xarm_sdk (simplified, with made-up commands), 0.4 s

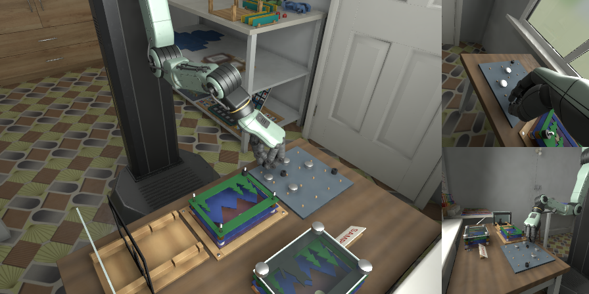R 601 82 760, 0 0 -100, 85 52 0, 5, tips 20 44 149, 31 68 150, 8 68 150, -13 50 69. Base. Camera 1057 -388 1304, -65 45 -61, 57 82 1
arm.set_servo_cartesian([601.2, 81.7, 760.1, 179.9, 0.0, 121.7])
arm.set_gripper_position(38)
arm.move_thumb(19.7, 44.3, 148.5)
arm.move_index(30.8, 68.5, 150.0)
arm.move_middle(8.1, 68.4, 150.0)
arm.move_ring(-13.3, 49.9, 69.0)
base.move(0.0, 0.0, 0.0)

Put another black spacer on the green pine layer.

arm.set_servo_cartesian([607.3, 21.8, 817.9, 180.0, 0.0, 121.6])
arm.set_gripper_position(0)
arm.move_thumb(19.6, 55.2, 145.0)
arm.move_index(29.8, 63.0, 148.0)
arm.move_middle(8.1, 61.9, 147.5)
arm.move_ring(-13.3, 52.0, 67.5)
